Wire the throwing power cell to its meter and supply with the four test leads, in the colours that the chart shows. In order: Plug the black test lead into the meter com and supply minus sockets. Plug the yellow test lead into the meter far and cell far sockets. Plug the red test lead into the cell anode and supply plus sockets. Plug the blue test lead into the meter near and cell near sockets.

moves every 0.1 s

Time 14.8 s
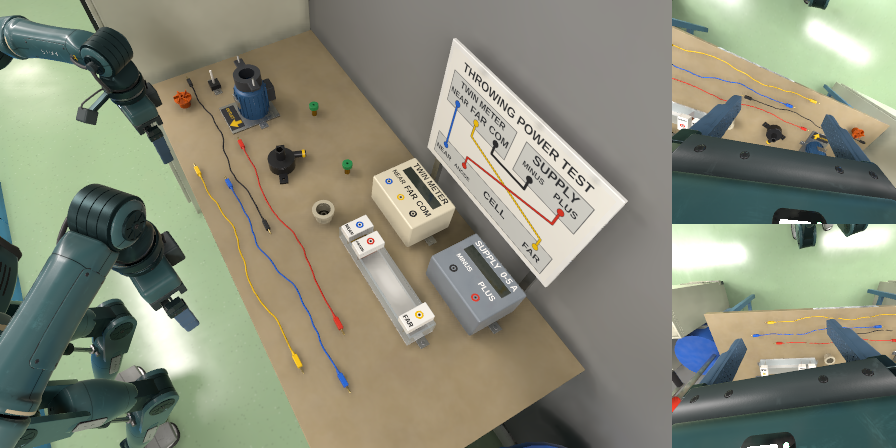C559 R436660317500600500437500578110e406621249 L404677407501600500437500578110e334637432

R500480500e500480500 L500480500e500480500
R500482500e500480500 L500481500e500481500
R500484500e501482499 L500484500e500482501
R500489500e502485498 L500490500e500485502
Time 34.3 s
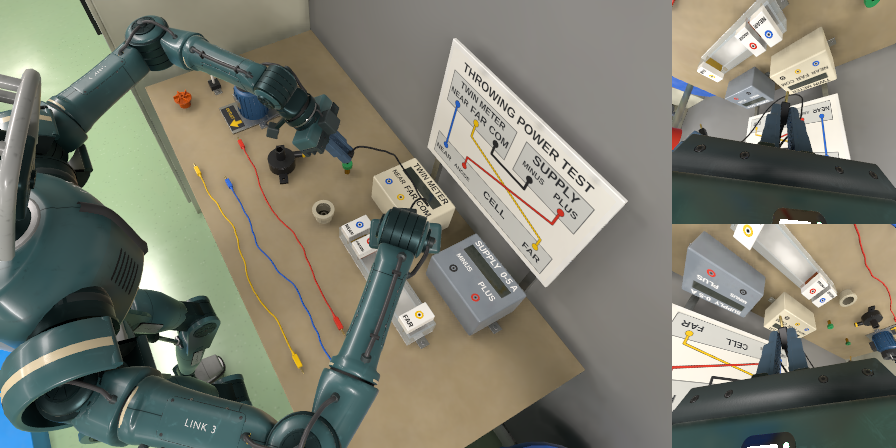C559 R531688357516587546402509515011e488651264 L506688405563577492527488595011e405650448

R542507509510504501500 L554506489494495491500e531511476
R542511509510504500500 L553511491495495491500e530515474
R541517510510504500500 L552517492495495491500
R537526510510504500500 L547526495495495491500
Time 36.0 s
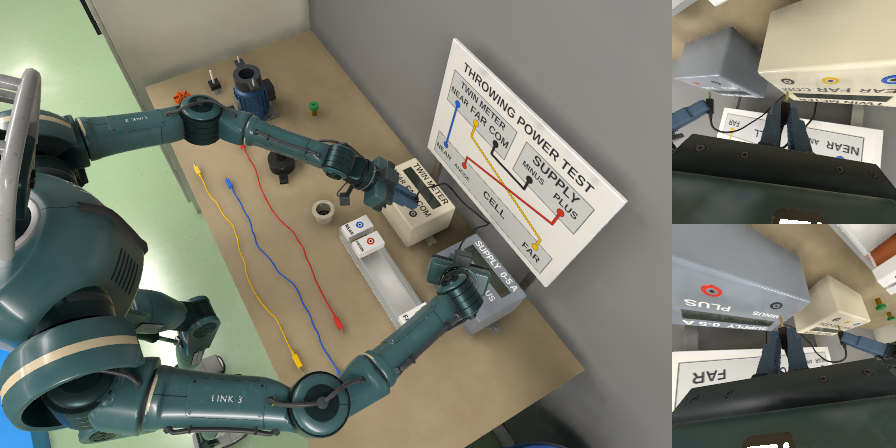C559 R559724364520570568404500529011e489676281 L542723401581557490512500599011e426678422

R501501499506500498500 L500501499
R501503499510500497500 L500502499
R501504498511500497500 L500503499
R501503500510500497500 L500503499
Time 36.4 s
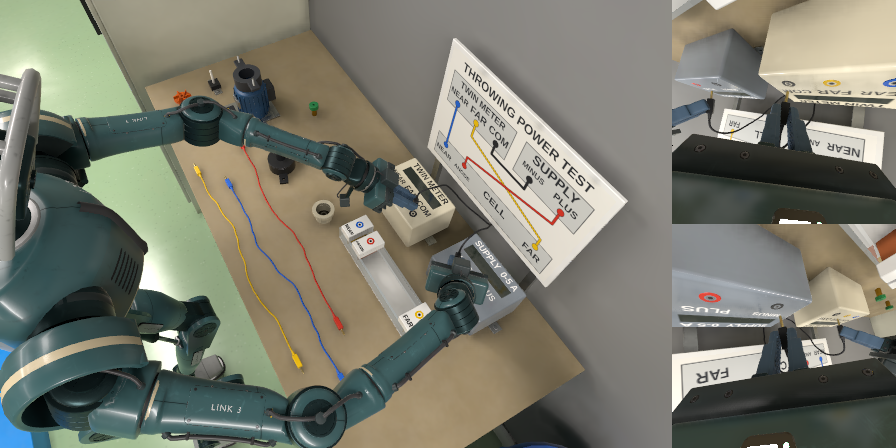C559 R560725364523560577404499529011e488681278 L542724400581557490512500599011e426678422

R501503500508500497500 L500502499
R501504500507500498500 L500502499
R501505499506500499500 L500502500
R501505500504500499500 L500503500500500501500
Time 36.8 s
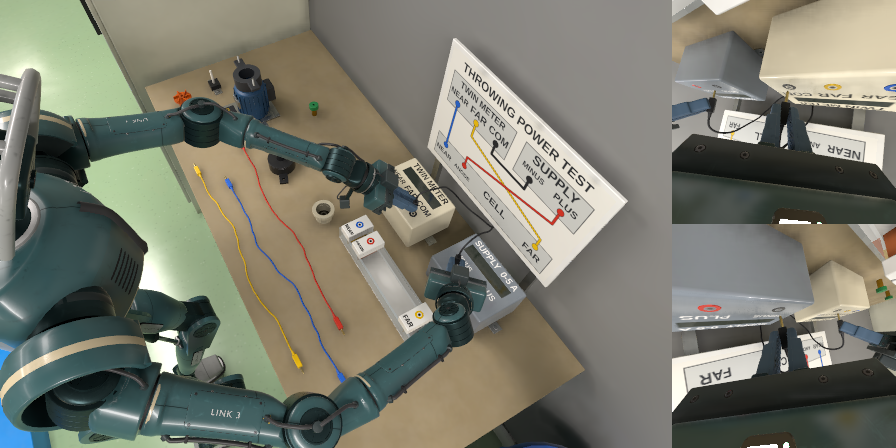C559 R560727364524551582404499529011e486686276 L542725400581557490512500599011e426679421

R500505500502500499500 L500503500
R500505500 L500503500
R500505500 L500504500
R500505500 L500505500
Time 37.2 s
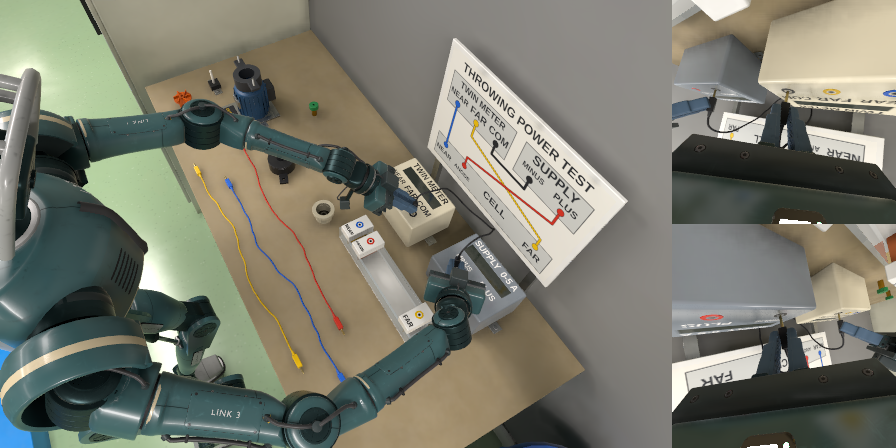C559 R560729364524550583404499528011e485688277 L542727400581558490512500599011e426679421

R500506500 L500506500
R500506500 L500506500
R500507499 L499507500
R500508499 L499508500
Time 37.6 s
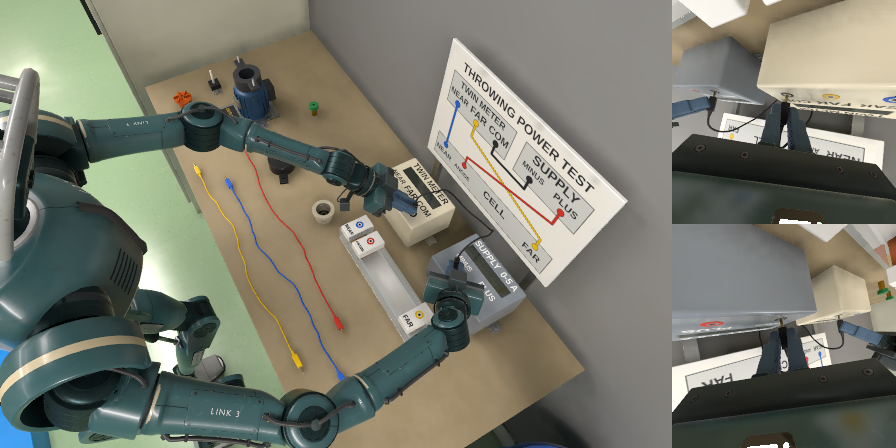C559 R560730364525549583404500528011e485689278 L542728400582557490512500599011e426681420

R500510500 L500510500
R500512499 L500510500500500501500
R500510499 L499510500
R500512499499500501500 L499512500
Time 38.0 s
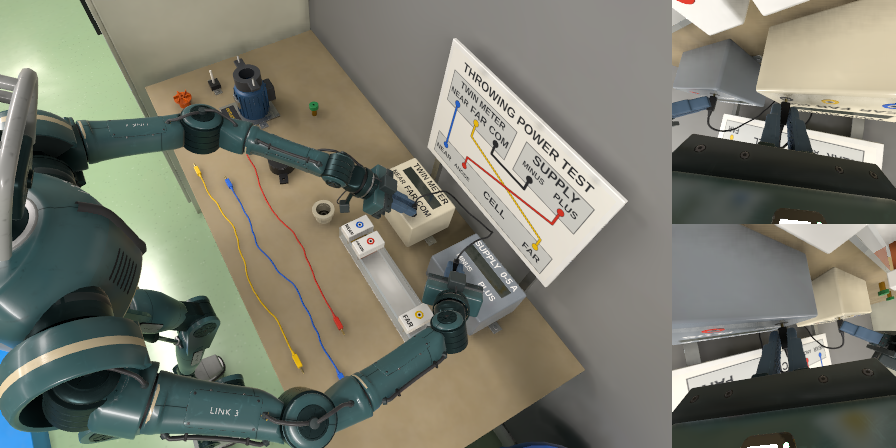C559 R560732364525549584404500529011e484690279 L542729400582556490512500599011e426682419

R500514499 L499514500
R500516499 L499516500
R500518499 L499518500
R500519499498500501500 L499516500500500502500
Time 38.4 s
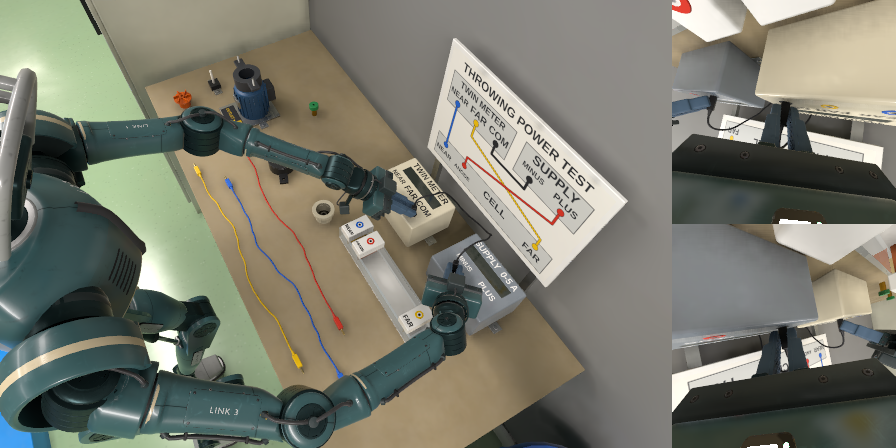C559 R560733364525547584404500529011e484691280 L542731400583555490512500599011e426683419

R502501501500500500500 L502502501500500501500
hold
hold
hold
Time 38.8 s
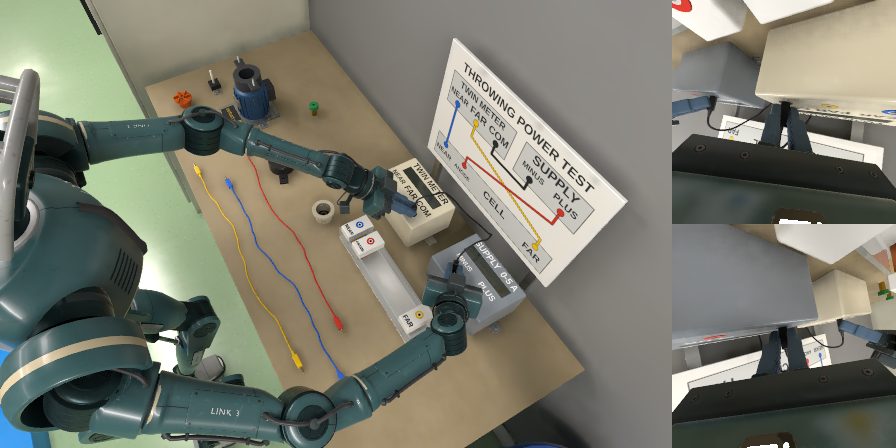C559 R560733364525548584404499528011e484691279 L542731400582556490512500599011e426683419

hold
R502499500 L502501500
R502497500 L502499500
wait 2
R500500500500500500500 L500500500500500500500
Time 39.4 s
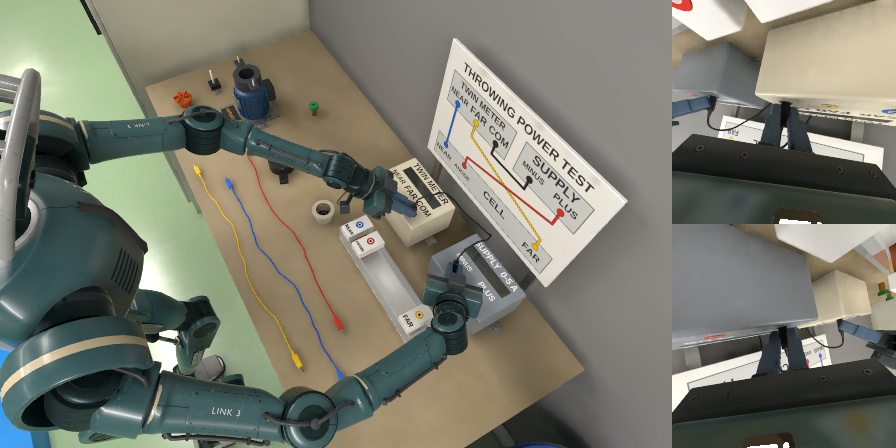C559 R560733364524548584404499528011e484691279 L542731400582557490512500599011e426682419

hold
hold
hold
R500500500500500500510 L500500500500500500510
hold
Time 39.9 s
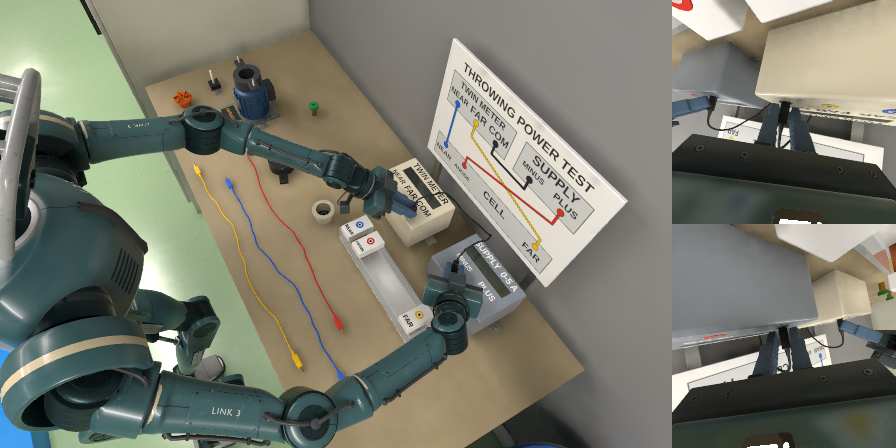C559 R560733364524548584404499528021e484691279 L542731400582557490512500599020e426682419

hold
hold
R500500499
R498494494 L493494502500500499500
R494487488500500499500 L484487504
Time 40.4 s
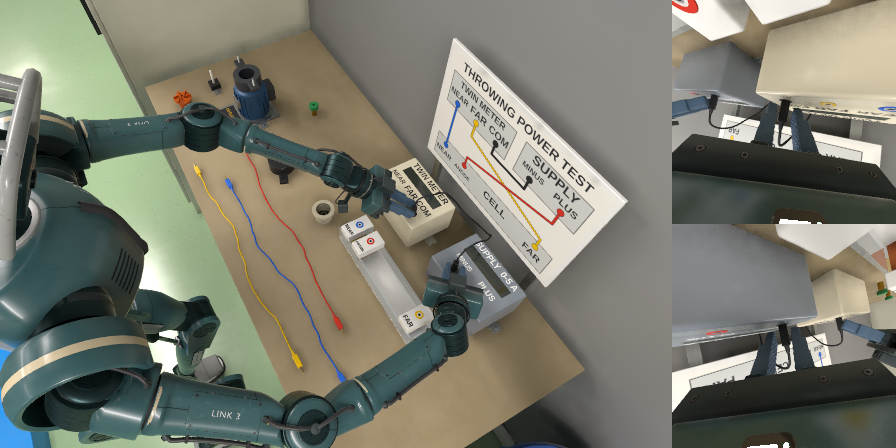C559 R560731362524548584404499528021e484691277 L540729400582556490512500599021e425682421

R488484484495499499500 L475484507503502503500
R483485483489497499500 L469485509506504509500
R480487484485495498500 L465488511508505513500
R478491485483494498500 L462492512509506515500
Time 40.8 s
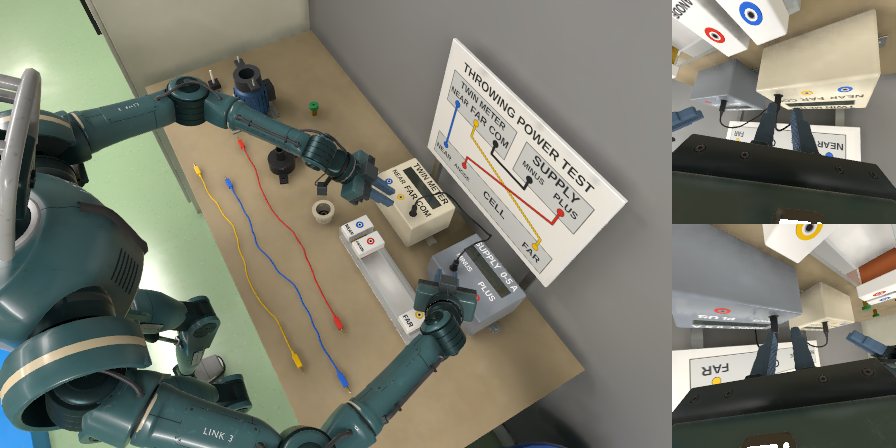C559 R552725355522561576403507523021e485684264 L527723404573567492518493598021e418676434

R476493486483495499500 L459494513509507515500e485476523
R474494486483495499500e501475484 L456495515509507515500e483476523
R471495486482495498500 L453497517509506515500
R469496485482494498500 L450498518509506515500
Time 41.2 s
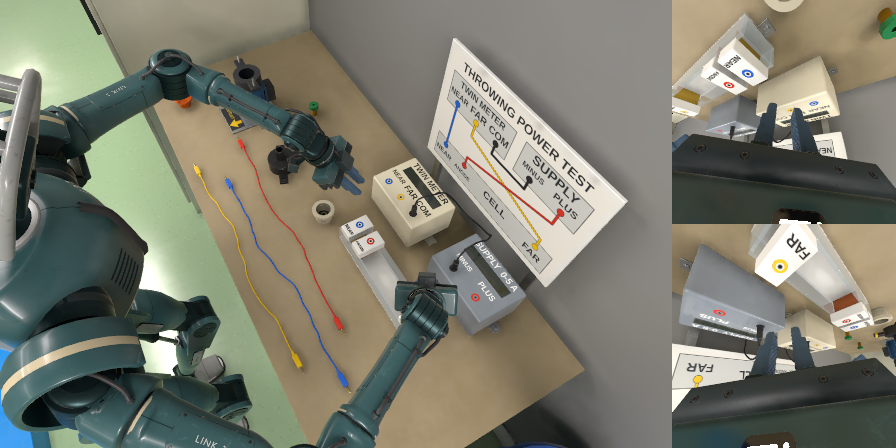C559 R541723349520578559402515513021e485673257 L507721411557582496529485595021e410667444

R468499486483494499500 L449499518509507515500
R467500486483495499500 L447501519509507515500
R467501487483495498500 L447502519509506514500
R466501487483495498500 L446503519509506514500e476486515
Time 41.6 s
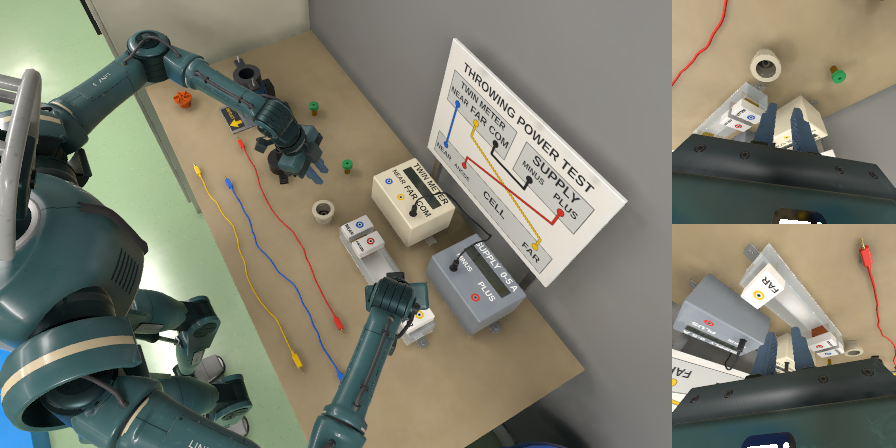C559 R527723342519590539402520501021e484668253 L485721419540592503541479589021e399661452

R466503487484495499500 L447505519508506514500e477487513
R466505487484495499500 L447506519508506514500
R466506487484495499500 L446507519508506514500
R466506487484495499500 L447507519508506514500
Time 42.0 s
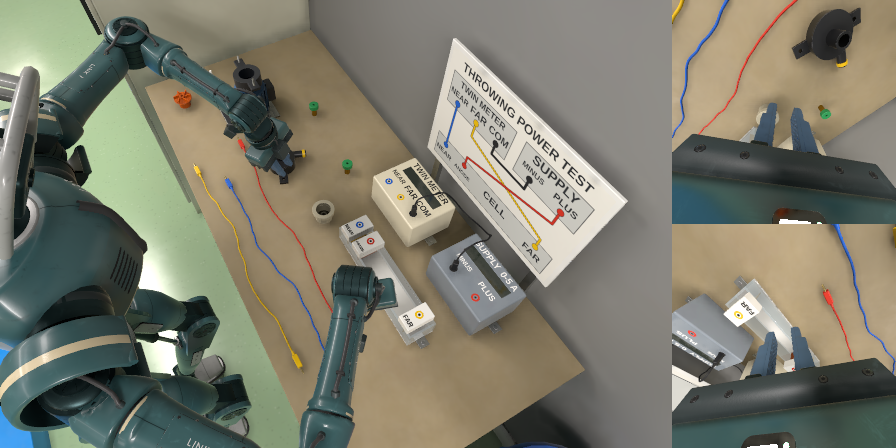C559 R512724336519597518403521489021e484665253 L462724427522597512552477582021e388657458

R467507487484495499500 L447508520509506514500
R468508487484495499500 L447510519509505514500
R467510487483495499500e506498513 L447511519508505514500
R467511487483495498500e507498517 L448511519508506514500e478497505
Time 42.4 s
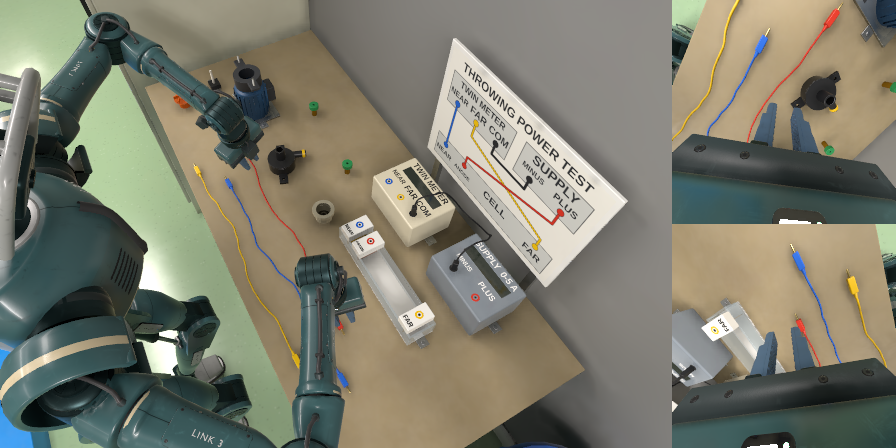C559 R498728330521598496405520477021e486664257 L440728435505597523563479575021e377657461

R468512487483495498500 L449512519509506515500
R468513487483495499500 L449513518509506515500
R470514488483495499500 L452514517509506515500
R471514488482495498500 L454515517510506515500
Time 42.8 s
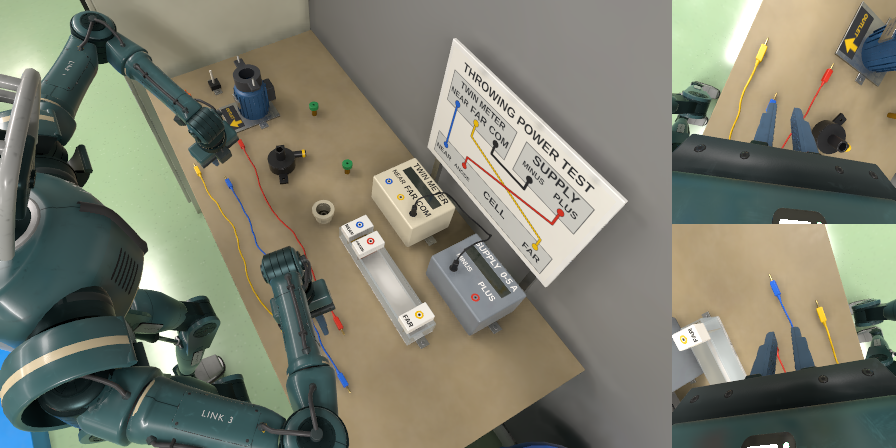C559 R485733325525593473407515465021e489666266 L419734443487592537573484566021e368657462

R473516489482495498500e506503537 L458516515510506515500
R476517490482495499500e506495540 L462516513509506514500
R480516491482495499500e503496544 L468516512509507514500
R483516492482495498500e500501545 L472516510509506514500
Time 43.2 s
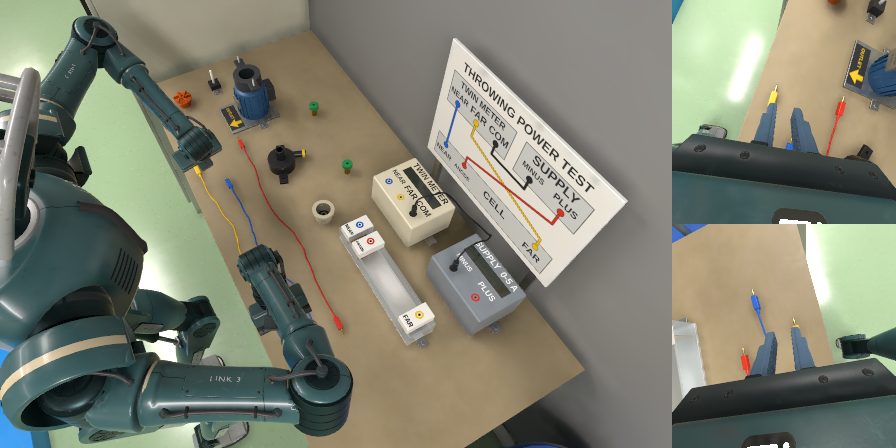C559 R475740321531582452411507455021e491666283 L403741448473582551582491557021e366660463

R487516494484495498500e498503541 L479515507509505513500
R492513496487496499500e496505533 L486513505507505511500
R495512498491498499500e496508522 L492512503505504508500
R496512498494499500500 L495512502503502505500
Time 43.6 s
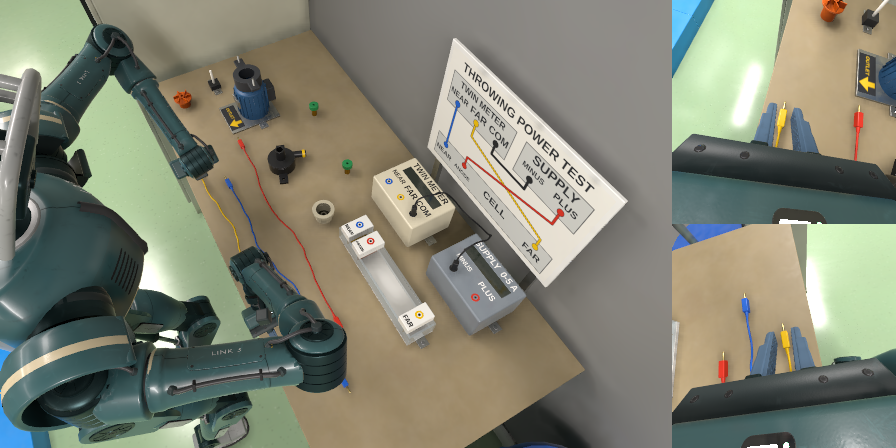C559 R471746319536572440413501450021e489669297 L398747450466572560586498551021e372665462

R498508499497499500500 L497508500502501503500
L499503500
hold
hold
R503504499 L502504501
